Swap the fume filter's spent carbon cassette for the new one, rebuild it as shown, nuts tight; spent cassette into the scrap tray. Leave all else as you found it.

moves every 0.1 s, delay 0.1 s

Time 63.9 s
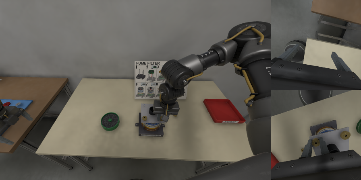C544 R535630328500600500400500496025e588534340 L359630312500600500505500600110e348540257

R500499502501433500500e501499500
R499498502501434500500
R499498502500433500500
R499498502500434501500e502498499
R499498501500433501500
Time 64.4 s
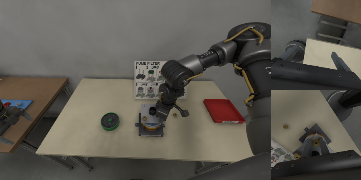C544 R535630328500600500460500408025e588535340 L358630312500600500505500600110e348540257

R499498501500434501500
R499498501500434501500
R499498501500433501500e501499499
R499498501500433500500
R499498500501433500500
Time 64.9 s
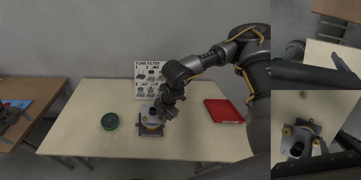C544 R535630328500600500565500424025e588535340 L358631312500600500505500600110e348540257

R499497500501433500500e501497500
R499497500500438500500
R499497500500458500500
hold
hold
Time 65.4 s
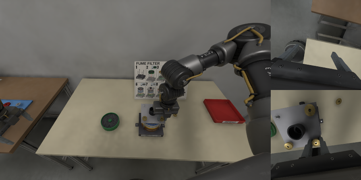C544 R535630328500600500600500506025e588535340 L358631312500600500505500600110e348540257

hold
R500497500500500500510
R500497500500500500508
hold
R500499499
R500501499500504500500
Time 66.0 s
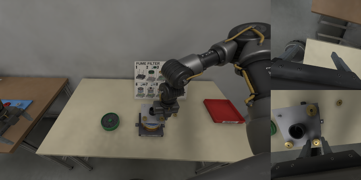C544 R535629328500600500600500506034e588534340 L359631312500600500505500600110e349540257

R501501500500525500500
R501500500500548500500e500498499
R501500499500562500500
R500500499500566500500
R500500499500566501500e499499499
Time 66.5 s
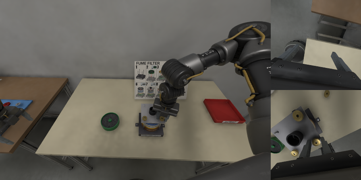C544 R535629328500600500590500455033e588534340 L359630312500600500505500600110e348540257

R500501500500567501500
R500500500500566500500
R500500500500567500500
R500500500500566500500e499498500
R500501500500566500500
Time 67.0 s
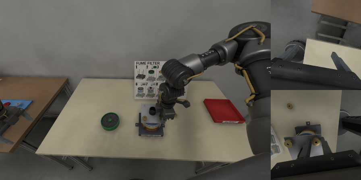C544 R535629328500600500499500400033e588534340 L358630312500600500505500600110e348540257

R500500500500566500500
R500500500500566500500e499499500
R500500500500566500500
R500500500500567500500
R500500500500567501500e500499499
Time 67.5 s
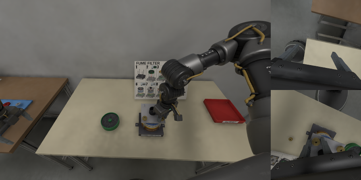C544 R535630328500600500410500457033e588534340 L359630312500600500505500600110e348540257

R500500500500566500500
R500500500500566500500
R500500500500567500500
R500500500500567500500e500498500
R500500499500567500500
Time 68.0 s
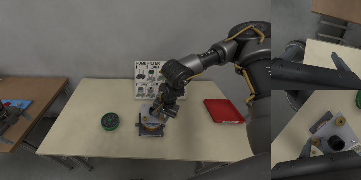C544 R535630328500600500422500562033e588534340 L359630312500600500505500600110e349540257

R500500499500566500500
R501500500500566500500e501500500
R501500500500566501500
R500500500500563501480
R500500500499542500500
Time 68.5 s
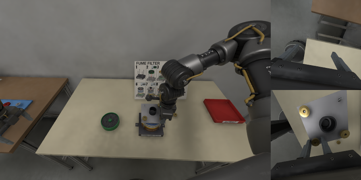C544 R535630328500600501522499598033e588534340 L359630312500600500505500600110e349540257

R500500500499519500500
hold
R500500501500496500500e500498500
R500500501500474500500e498496500
R500500501501451500500
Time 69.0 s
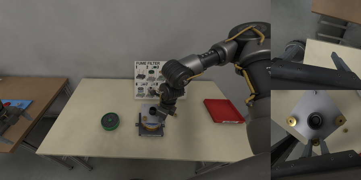C544 R535630328500600500555500583025e588534340 L359630312500600500505500600110e349540257

R500500501501437500500
R500500501501435500500e500500500
R500499501501433500500
R500499501501433500500
R500499501501433500500e501499500
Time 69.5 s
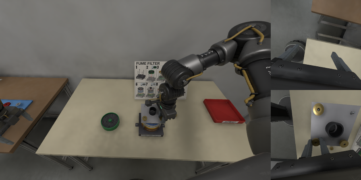C544 R535630328500600500463500593025e588534340 L359631312500600500505500600110e349540257

R500499501501434500500
R500499501501434500500
R500499501500433500500e501499500
R500499501500433501500
R500499501500433501500e502497499
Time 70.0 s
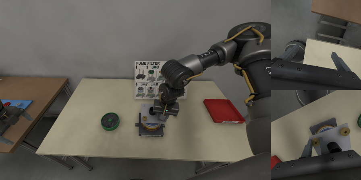C544 R535630328500600500400500508025e588534340 L359630312500600500505500600110e348540257

R500499501500434501500
R500499501500433501500
R500498501500434501500
R500498501500434501500e500498498
R500498501500434501500
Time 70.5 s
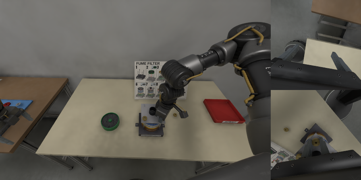C544 R535630328500600500450500413025e588535340 L359631312500600500505500600110e349540257

R500498501500434500500
R500498501500433500500
R500498501500433500500e500498500
R500498501500433500500
R500498501500434500500
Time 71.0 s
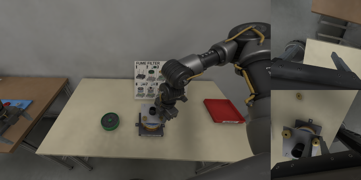C544 R535630328500600500556500417025e588534340 L358630312500600500505500600110e348540257

R500498501500433500500e500498499
R500497501500438500500
R500498501500458500500
R500498501500481500500
hold
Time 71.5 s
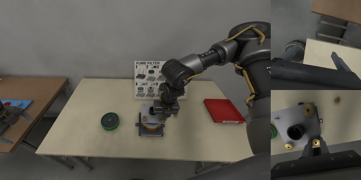C544 R535629328500600500600500503025e588534340 L359630312500600500505500600110e349540257

hold
hold
R500498501500501500510
R500498501500501500508
hold
R500499499500500500500
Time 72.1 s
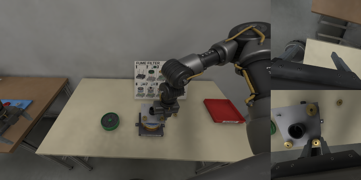C544 R535629328500600500600500507033e588534340 L359630312500600500505500600110e349540257

R500500499500513500500
R500500499500537500500
R501500500500557500500e500498500
R501500500500565500500
R500500500500566500500
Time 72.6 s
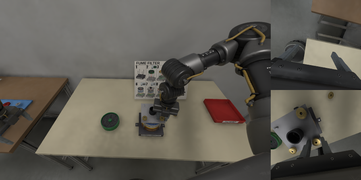C544 R535629328500600500594500466033e588534340 L359630312500600500505500600110e349540257

R500501499500566500500e500499500
R500500500500566500500
R500500500500567500500
R500500500500567501500e501499499
R500500500500567500500
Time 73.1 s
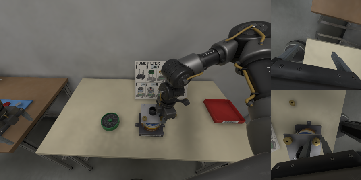C544 R535629328500600500511500401033e588534340 L359630312500600500505500600110e349540257

R500500500500566500500
R500500500500566500500
R500500500500566500500e500499500
R500500500500567500500
R500500500500567500500
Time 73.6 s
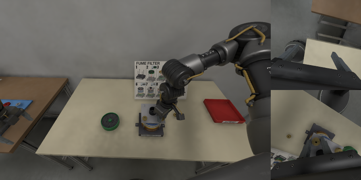C544 R535630328500600500415500447033e588534340 L359631312500600500505500600110e349540257

R500500499500566500500e499499500
R500500499500566500500
R500500500500567500500
R500500500500567500500e500499500
R500500500500566500500
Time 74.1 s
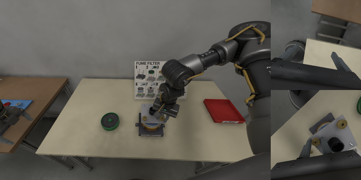C544 R535630328500600500416500554033e588534340 L359631312500600500505500600110e349540257

R500500500500566500500
R500500500500567500500e501498501
R500500500499566501500
R500500500500566501500
R501501500500554500480e500499500
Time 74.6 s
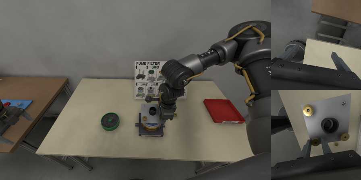C544 R535630328500600500511500599033e588534340 L359631312500600500505500600110e349540257

R501500499500529500500
hold
R500500500500501500500
hold
hold
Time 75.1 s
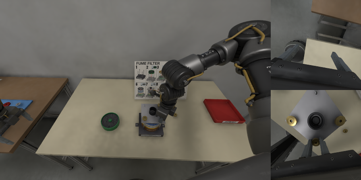C544 R535630328500600501556500583024e588533340 L359631312500600500505500600110e349540257

R500500501500486500500
R500500501500463500500
R500499501500443500500
R500499501500434500500e499497499
R500499501500433499500
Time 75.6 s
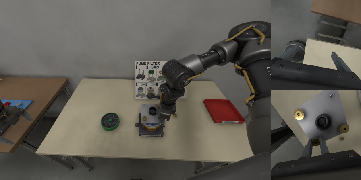C544 R535630328499600500519500598024e588534340 L359631312500600500505500600110e349540257

R500499501500432499500
R500499501501433500500
R500499501501433500500e501499500
R500499501501433500500
R500499501501433500500
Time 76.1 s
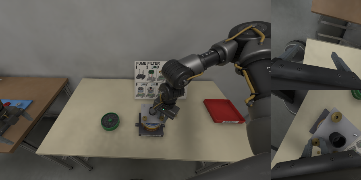C544 R535630328500600500420500559024e588534340 L359630312500600500505500600110e349540257

R500499501500433500500e502499500
R500499501501433500500
R500498501501433500500
R500498501501433500500e502499500
R500498501500434500500
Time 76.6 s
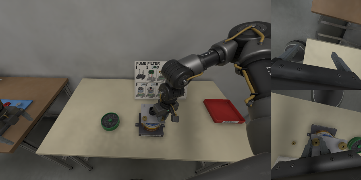C544 R535630328500600500412500453024e588534340 L359631312500600500505500600110e349540257

R500498501501434500500e499496499
R500498501501433500500
R500498501500433500500
R500498501500433500500
R500498501501433500500e501497500
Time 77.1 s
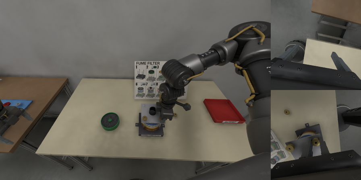C544 R535630328500600500504500400024e588534340 L359630312500600500505500600110e349540257

R500497501501433500500
R500497501500433500500
R500497501500433500500e501498499
R500497501501434500500
R500497501501446500500
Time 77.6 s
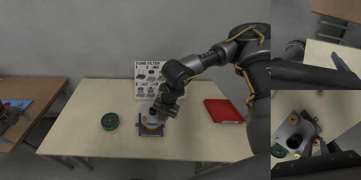C544 R535630328500600500591500459024e588534340 L359631312500600500505500600110e349540257

R500497501500471500500
hold
hold
hold
R500497501501500500510
R500497501501504500509
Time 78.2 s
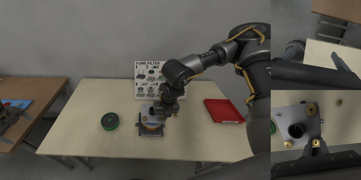C544 R535629328500600500600500507024e588535340 L359630312500600500505500600110e349540257

R500497501501525500500e501495500
R500498500500549501500
R500500499500563500500
R501501499500566500500e499499500
R500501500500567500500
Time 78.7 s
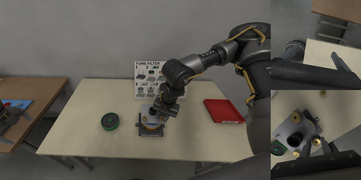C544 R535629328500600500585500447033e588534340 L358631312500600500505500600110e348540257

R500500500500567501500
R500500500500567501500e500499499
R501500499500566500500
R500500500500567500500
R500500500500567501500e501500500
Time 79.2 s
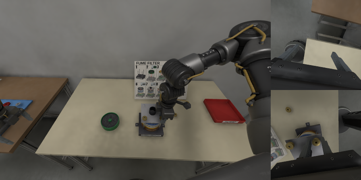C544 R535629328500600501488501401033e588533340 L358630312500600500505500600110e348540257

R500500500500566501500
R500500500499566500500
R500500500499566500500e499498500
R500500500500567500500
R500500499500567500500
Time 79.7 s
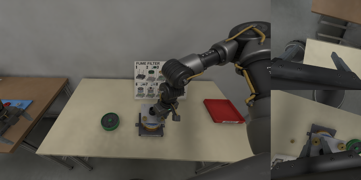C544 R535629328500600500406500467033e588534340 L358631312500600500505500600110e348540257

R500500499500567500500e499499500
R500500500500566500500
R500500500500566500500
R500500500500566500500e500499500
R500501500500567500500
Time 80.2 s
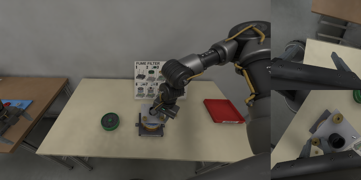C544 R535629328500600500429500571033e588534340 L359631312500600500505500600110e349540257

R500500500500567500500
R500500500500566501500e500499499
R500500500500566501500
R501500500500562500480
R501500500499542500500
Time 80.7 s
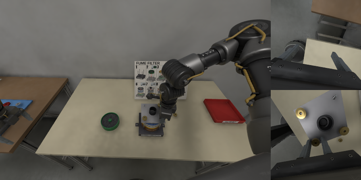C544 R535629328499600501533499595033e588533340 L359630312500600500505500600110e349540257

hold
R500500501500504500500
R500500501500496500500
R500500501500475500500e499497500
R500500501500451500500
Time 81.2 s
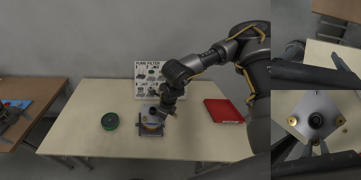C544 R535629328500600500553500585024e588533340 L359630312500600500505500600110e348540257

R500500501500436500500
R500499501500433500500e501500500
R500499501501433500500
R500499501501433500500
R500499501501433500500e499498499
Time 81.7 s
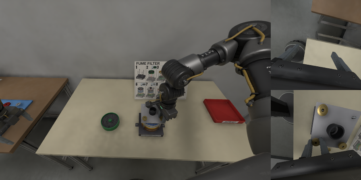C544 R535630328500600500453500588024e588534340 L359631312500600500505500600110e349540257

R500499501501434500500
R500499501501434500500
R500499501501434500500
R500499501501433500500e500498500
R500499501501433500500
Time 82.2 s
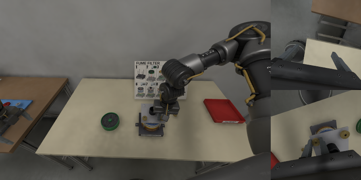C544 R535629328500600500400500497024e588534340 L359630312500600500505500600110e349540257

R500498501501433500500
R500498501500433500500e502499500
R500498501500434500500
R500498501501434500500
R500498501501433500500e500497499
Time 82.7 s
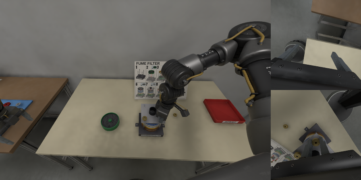C544 R535630328500600500460500408024e588534340 L359631312500600500505500600110e348540257

R500498501500434500500
R500499500500434500500
R500499500500434500500e501500500
R500500500500433500500
R500500500500433500500
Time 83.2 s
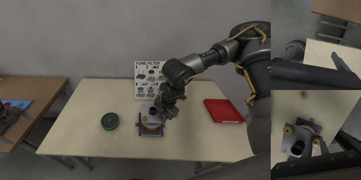C544 R535629328500600500565500424024e588534340 L359630312500600500505500600110e349540257

R500500500500433500500e501500500
R500499500500437500500
R500499500500459500500
R500500500500482500500
hold
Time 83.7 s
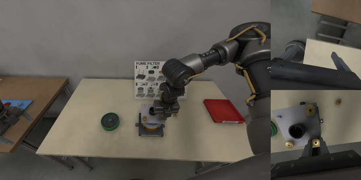C544 R535629328499600500600501506024e589534340 L359631312500600500505500600110e349540257

hold
hold
R501490500
R503480501500503500500
R512471505500519500500
R525470510500537500500e531477481
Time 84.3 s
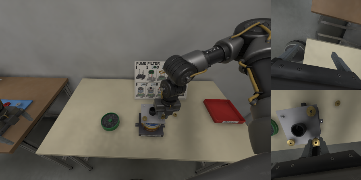C544 R535624328499600500600501503024e590532338 L359631312500600500505500600110e349540256

R540478517500549500500
R550490521500554500500
R554503523500556500500
R552511523500556500500
R546525521500555500500e533522482
